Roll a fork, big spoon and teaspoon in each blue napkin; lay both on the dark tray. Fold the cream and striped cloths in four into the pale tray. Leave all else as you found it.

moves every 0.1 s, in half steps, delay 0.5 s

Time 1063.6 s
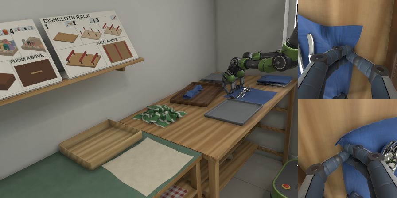C521 R648654670501600498570498429000t500496645i512501646m488501646e735583619 L623653646502600499430502572000t500506645i512500646m488495647e671582557

R506476494507500505500 L507480492506498506500
R507470492509500509500 L510474490508498510500
R509470488510500510500 L512470489510500510500
R511472487511500512500 L514474488511500512500
R513476486512500509500 L514476488511500512500
R512480489509500509500 L512480489510500510500
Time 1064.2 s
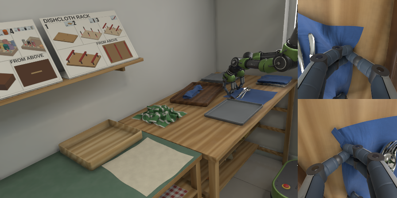C521 R649653670501600500570499429000t500496645i512501646m488501646e736583618 L624653645500600499430501572000t500506645i512500646m488495647e671583556

R510484490508500507500 L512484489508500507500
Rt500499501i500503500m500503500
R504494495
R503498496501500502500t500499500i500503500m500503500 L501496497501500502500
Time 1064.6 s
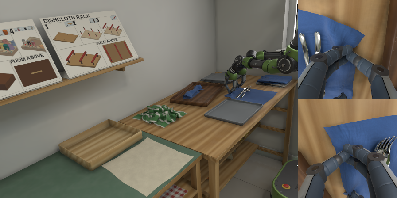C521 R650648668495600505570507429000t500496645i512501646m488501646e741585615 L625648644495600505430493571000t500506645i512500646m488495647e674584550

Rt500501500i500500499m500500499
Rt500501499
Rt500502499i500498499m500498499
Rm500498500 L502500499
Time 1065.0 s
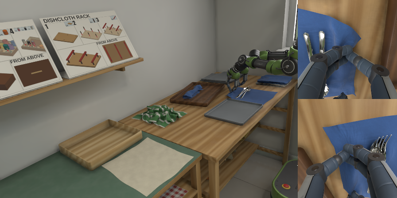C521 R651646667492599510570513429000t500495645i512502647m488503647e746586613 L627646643491599509430487571000t500506645i512500646m488495647e677586546

Rt500502499
hold
hold
Rt500501500
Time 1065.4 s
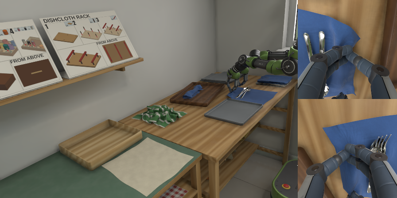C521 R651646667491599510569513429000t500496645i512504646m488504646e747586612 L627646642490599509431487571000t500506645i512500646m488495647e677586545

hold
hold
Ri500499500
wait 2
Rm500499500
Rt500501500
hold
Ri500499500
Rt500500499m500500499
Ri500499500
hold
Ri500500499
R498500501499500498500t500494501i500506500m500506501
R495504503495500496500t500487501i500514500m500513501
R492508507493500495500t500484500i500516500m500516500
R490512508492500493500t500488500
R490516508491500491500i500507500
R490518508490500490500
R490520508490500490500
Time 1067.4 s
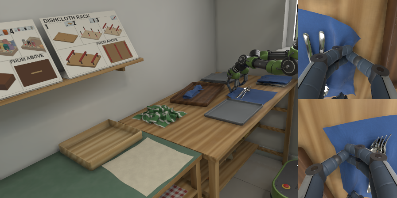C521 R651646667491599510570513429000t500494645i512505646m488505646e746586612 L627646643490599509431487571000t500506645i512500646m488495647e677586545

R494522506491500491500
R496520505492500493500
R497516504493500495500
hold
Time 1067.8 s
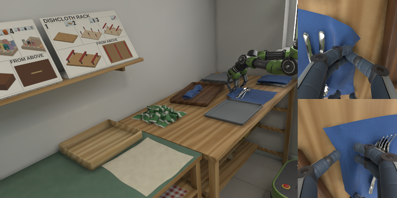C521 R650648668495600505570508429024t500479646i512520646m488520646e742585615 L627646643490599509431487571000t500506645i512500646m488495647e677586545

R500504500
hold
hold
hold
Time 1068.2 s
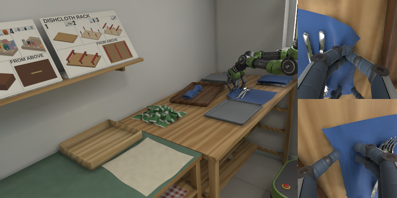C521 R648652669500600500570500429026t500478646i512521647m488521646e737583618 L627646643490599509431487571000t500506645i512500646m488495647e677586545

hold
R502502499
R502504499
R502506499
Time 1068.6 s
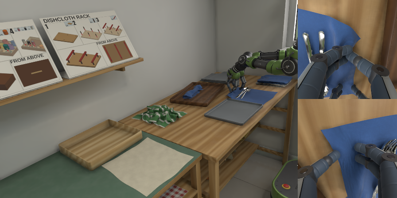C521 R648653669502600498570497429026t500478646i512521647m488521646e736583619 L627646643490599509431487571000t500506645i512500646m488495647e677586545

R502506499
R502506499
hold
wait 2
Rt500501500i500498500m500498500
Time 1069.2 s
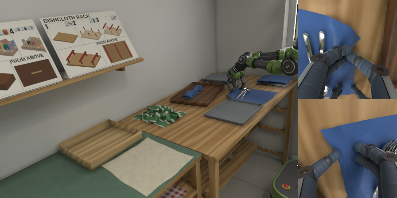C521 R648653669501600498570498429026t500478646i512521647m488521646e736583619 L627646643490599509431487571000t500506645i512500646m488495647e677586545

R504506495t500504500i500495500m500495500
R506504494
R507504492i500495500m500495500
R509504491t500503501i500495500m500495500
R509506491t500503501i500495500m500495500
R510506492t500504501i500495500m500495500
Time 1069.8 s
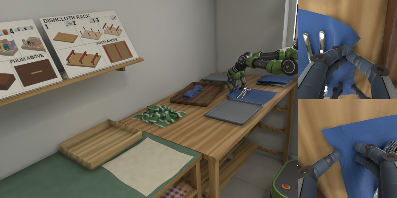C521 R648654669501600498570498429024t500479645i512521647m488521646e735583619 L627646642490599509431487571000t500506645i512500646m488495647e677586545

R510506492t500504500i500495500m500495500
R511506491t500505500i500495500m500495500
R511506491t500504500i500495500m500495500
R511504491t500504501i500495500m500495500
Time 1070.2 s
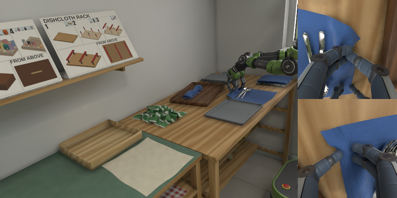C521 R648654669501600498570498429015t500483645i512515647m488515647e736583618 L627646643490599509431487571000t500506645i512500646m488495647e677586545

Rt500504501i500494500m500495500
R506506494t500505500i500494500m500494500
Rt500501499i500496499m500496499
Rt500507497i500493497m500494497
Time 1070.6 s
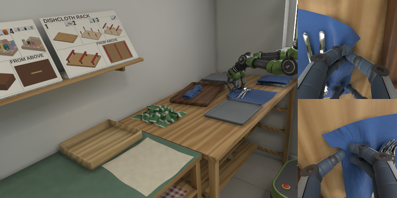C521 R649654668501600498570498429004t500488645i512509647m488509647e737583618 L627646642490599509431487571000t500506645i512500646m488495647e677586545

Rt500514494i500489495m500489495
Rt500519491i500485493m500486493
hold
hold
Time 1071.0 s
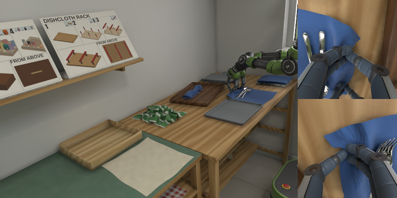C521 R650653667501600498570498429000t500491646i512506648m488506648e738584617 L627646642490599509431487571000t500506645i512500646m488495647e677586545

hold
R505500497503500501500
R505494497504500503500
R505484497508500507500
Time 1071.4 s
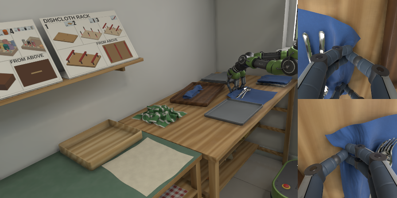C521 R650653667501600498570498429000t500493645i512505647m488502646e738583617 L627646643490599509431487571000t500506645i512500646m488495647e677586545

R505474497512500509500
R506468494513500511500
R507466492514500513500t500514493m500490495
R506470490511500512500i500489494
R505476493510500510500
R504486495
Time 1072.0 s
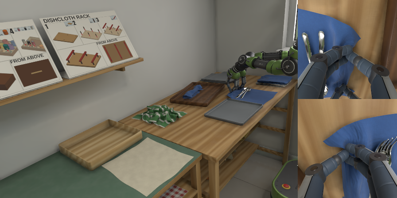C521 R650652667499600501570501429000t500495645i512505648m488501646e739584616 L627646643490599509431487571000t500506645i512500646m488495647e677586545

hold
Rt500505498i500497498m500497499
R501498497
Rt500504498i500497498m500497498
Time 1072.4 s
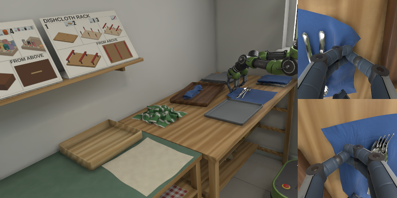C521 R651647666493599508570511429000t500497644i512501646m488501646e744586613 L627646642490599509431487571000t500506645i512500646m488495647e677586545

Rt500501500i500499499m500499499
Rt500499501i500501500m500501500
Rt500499500i500500499
hold
Rt500500499
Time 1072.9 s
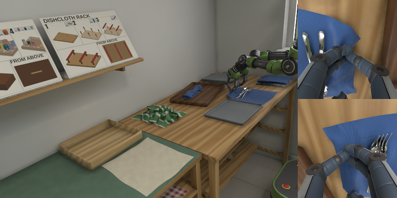C521 R651646666491599510570514429000t500496644i512503647m488502646e747586612 L627646643490599509431487571000t500506645i512500646m488495647e677586545

Rt500502499i500498499m500499499
R503500501t500499500i500501500m500501500
R501500502499500498500t500490501i500510501m500511501
R503502505496500497500t500480502i500520501m500521501
R502502508495500496500t500478501i500522500m500522500
R504504511494500494500m500516500
R504506511494500494500
R504508511493500495500i500504500
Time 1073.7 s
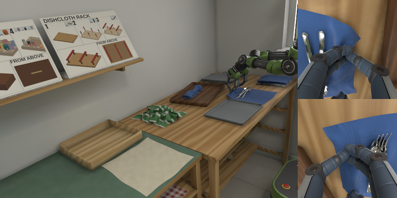C521 R651646666491599510570514429000t500495644i512504646m488504646e747586612 L627646643490599509431487571000t500506645i512500646m488495647e677586545

R504510511493500495500
R504512511492500493500
R505514513493500492500
R505516513493500492500
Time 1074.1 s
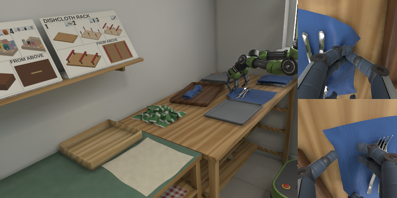C521 R651647668493600507570510429036t500472646i512525646m488526647e745586613 L627646643490599509431487571000t500506645i512500646m488495647e677586545

R506518510494500494500
R505516509494500494500
R504514507495500496500
R503510505
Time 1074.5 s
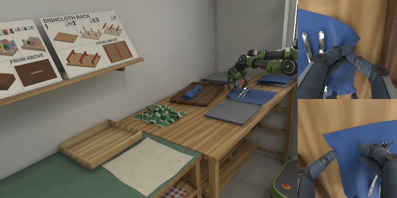C521 R652649670497600503570504429040t500471646i512528646m488528647e743585615 L627646643490599509431487571000t500506645i512500646m488495647e677586545

hold
hold
hold
hold
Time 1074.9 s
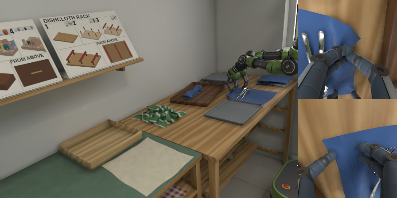C521 R652652671500600500570499429040t500471646i512528646m488528647e740584617 L627646643490599509431487571000t500506645i512500646m488495647e677586545

R502502499
R502504499
R502506499
R502506499
R502508499
hold
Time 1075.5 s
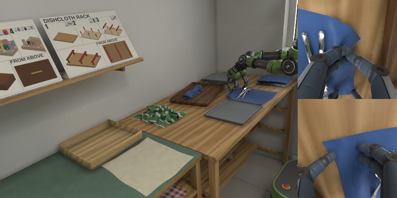C521 R652653672501600499570498429040t500471646i512528646m488528647e739584618 L627646643490599509431487571000t500506645i512500646m488495647e677586545

hold
hold
Rt500503501i500496500m500495500
R504506495t500504501i500495500
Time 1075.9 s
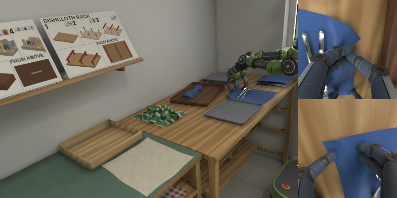C521 R652654672501600499570498429039t500471645i512528646m488528647e739584618 L627646642490599509431487571000t500506645i512500646m488495647e677586545

Rm500495500
R508506493t500505500i500495500m500495500
R510506492t500505500i500495500m500495500
R510506492t500505500i500495500m500495500
R509506491t500505500i500495500m500495500
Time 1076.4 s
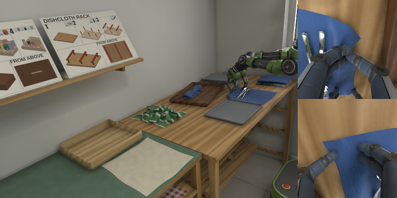C521 R652654672501600499570499429038t500472645i512527647m488527647e739584618 L627646642490599509431487571000t500506645i512500646m488495647e677586545

R509506491t500505500i500495500m500495500
Rt500505500i500495500m500495500
R510506492t500505500i500495500m500494500
R510506492t500504500i500495500m500494500
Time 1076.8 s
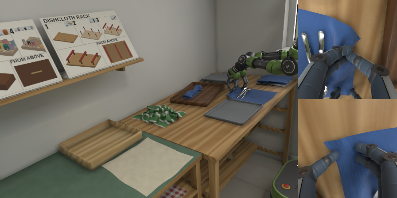C521 R652654672500600499570499429027t500477646i512521646m488521647e739584618 L627646643490599509431487571000t500506645i512500646m488495647e677586545

R510506492t500504500i500495500m500494500
R510506492t500504501i500495500m500495500
R508506493t500504501i500495500m500495500
R508506493t500504500i500495500m500495500
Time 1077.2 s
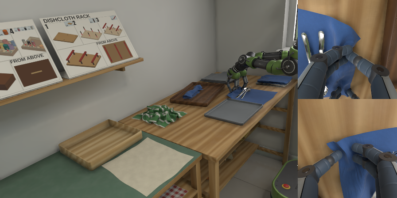C521 R653654671501600499570499429016t500483645i512516647m488515647e740584617 L627646643490599509431487571000t500506645i512500646m488495647e677586545

Rt500505500i500495500m500494500
Rt500505500i500495500m500494500
Rt500499500i500494500
Rt500505498i500496498m500495498
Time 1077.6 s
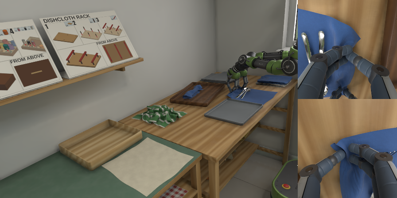C521 R654654671501600499570499429004t500488645i512510647m488509647e740584617 L627646642490599509431487571000t500506645i512500646m488495647e677586545

R503508498499500498500t500513494i500490495m500489495
Rt500521489i500485492m500484491
Rt500522488i500484491m500482490
hold
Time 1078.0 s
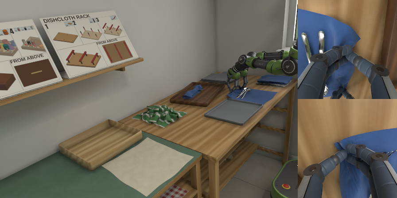C521 R654653670501600499570499429000t500492646i512505647m488505647e741584617 L627646642490599509431487571000t500506645i512500646m488495647e677586545

hold
R505500497503500501500 L502498499
R507494496505500504500 L502496499503500501500
R510486494508500507500 L503494498504500503500
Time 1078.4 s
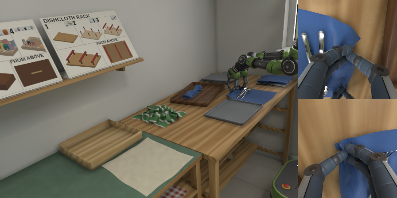C521 R654654670501600499570498429000t500492645i512503647m488503647e741584617 L627646642490599509431487571000t500506645i512500646m488495647e677586545

R511478491510500510500m500483491 L504492495505500504500
R513474490514500513500 L506492494506500503500
R515474489515500515500 L507492492507500505500
R515478489519500517500 L509494491511500508500
R516480487520500519500 L510494490513500511500
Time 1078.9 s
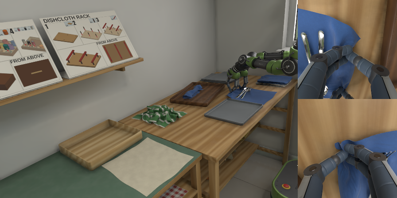C521 R655653670500600500570500429000t500492645i512503646m488503647e742585616 L627646643490599510431486571000t500506645i512500646m488495647e677586545

R516482487520500519500 L512496489515500515500
R516484487520500519500 L513494486516500516500
R516488489520500519500 L514496483516500516500
R517492486521500521500 L516496484516500516500
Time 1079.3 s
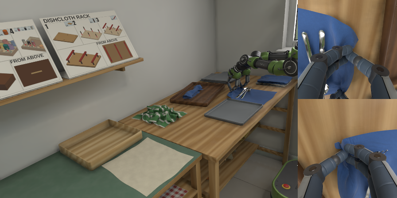C521 R657650669493600507570510429000t500492645i512503646m488503647e748586613 L627645642488598513431482570000t500506645i512500646m488495647e678586543

R517494486521500521500 L516498484516500516500
R518496488521500521500 L516498484519500517500
R516496489520500519500 L516498484519500517500
R515496489519500517500 L515498482516500516500
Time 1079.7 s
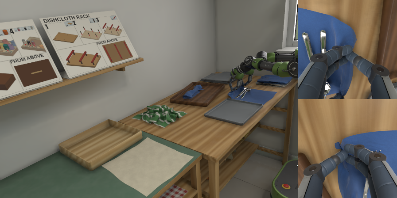C521 R659647667483597518568525431000t500493645i512503646m488503647e756588608 L629644640480596521433471568000t500506645i512500646m488495647e681587537

R512498489515500515500 L513498486514500513500
R510498492511500512500 L512498489510500510500
R506500494 L508500493508500507500
hold
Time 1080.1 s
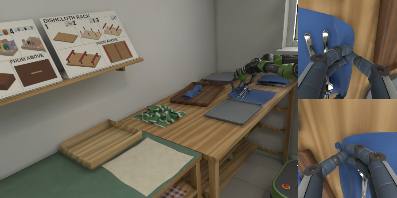C521 R661646666472592528564540434000t500493645i512503646m488503647e765588604 L631643638471591529436459565000t500506645i512500646m488495647e684588530

hold
hold
hold
hold
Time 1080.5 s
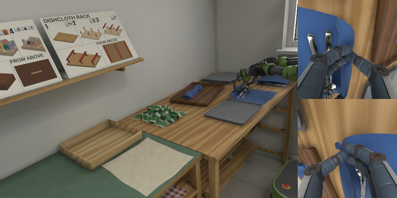C521 R663645665465587536561550438000t500493645i512503646m488503647e770588602 L633643636465587536439450561000t500505645i512500646m488495647e685588524

R503498496504500503500 L504498495502500503500
R506496494506500506500 L505500493505500504500
R508496493509500509500 L509502488508500510500
R510494492510500510500 L510502485511500512500
R511494491514500513500 L514504483513500516500
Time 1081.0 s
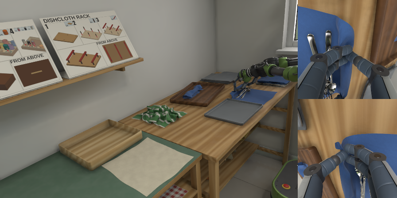C521 R663646664465586536560551438000t500493645i512503646m488503647e771588601 L633643636464586537440448561000t500505645i512500646m488495647e686588523

R512496489515500515500 L515504482516500516500t500484492
R514498488515500515500 L515506482516500516500
R511498487515500515500 L517506481516500516500
R514500488515500515500 L518506483516500516500
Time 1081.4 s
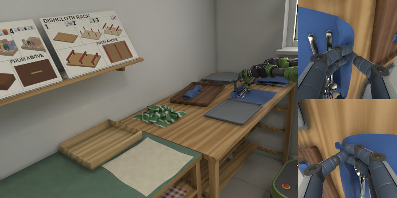C521 R663645664462584539559554440000t500493645i512503646m488503647e773587601 L634643636462583539441445559000t500505645i512500646m488495647e686588522

R514500488518500515500 L518506483517500518500
R514500488518500515500 L518506483517500518500
R513500486516500516500 L518508483519502517500
R515500485516500516500 L518508483519500517500
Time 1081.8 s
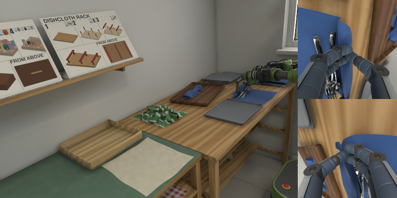C521 R665645662456578545554563444000t500493645i512503646m488503647e776587600 L636644633454576546446435554000t500505645i512500646m488495647e687587517

R516502484516498516500 L520508482518500515500
R517504481516498516500 L521508479516500516500
R519506480516500516500 L522510478515502515500
R520508478515500515500 L523510476512500514500
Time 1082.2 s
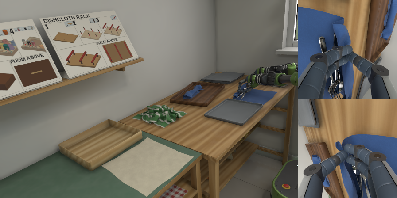C521 R667645661450570552549572450000t500493645i512503646m488503647e779586599 L638645631447567552453426548000t500505645i512500646m488495647e686587515

R521508477514500513500 L523510476513500511500
R520508478511500512500 L523510476509500509500
R519508480509500509500 L520510478507500505500
R515508485507500508500 L517508481505500504500
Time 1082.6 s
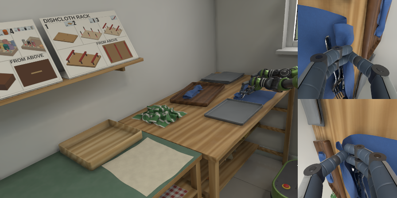C521 R669645659444560557542580457000t500493645i512503646m488503647e782586600 L641646628442557558460418541000t500505645i512500646m488495648e686587513

R512506489 L513506486
R510504492504500503500
R504502495 L504502495501500502500
hold
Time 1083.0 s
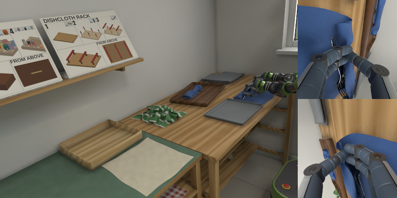C521 R672646655440552561536586463000t500493644i512503646m488503647e783586601 L645648625439549562466413535000t500505645i512500646m488495648e685587513

hold
hold
R503500498 L501498497i500509495m500515493
R506498494t500513493i500491494m500490494 L503496496t500491495i500504497m500509495
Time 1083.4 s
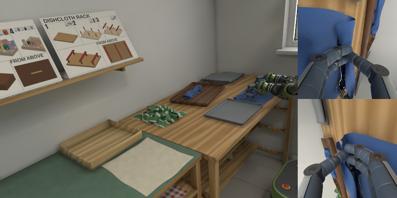C521 R674647654439548562534587466000t500493644i512503646m488503647e783586601 L647649623438548563467412534000t500505645i512500646m488495648e684587512

R510498492t500500498i500504498m500503498 L504494495t500503499i500492500m500498498
R511498491t500490501i500513500m500513500 L504494495t500511500i500485501m500490499
R511498491498500501500t500487502i500514501m500514500 L504494495t500513501i500486501m500489499
R510498492m500512501 L504494495
Rt500495501i500505501m500505501 Lt500504500m500496500
